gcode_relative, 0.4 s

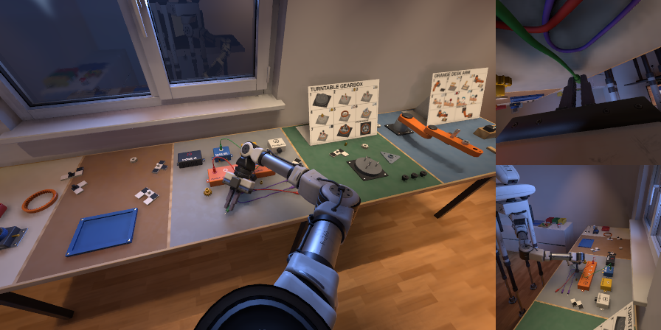R 647 155 792, -71 25 -65, -33 -94 0, 10. Base. Head 10 44. Camera 251 14 1410, 71 12 -70, 17 -98 0

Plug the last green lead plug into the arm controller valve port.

G91 G1 X3.3 Y-0.6 Z51.1 A-2.0 B-10.9 C1.9 S0.5
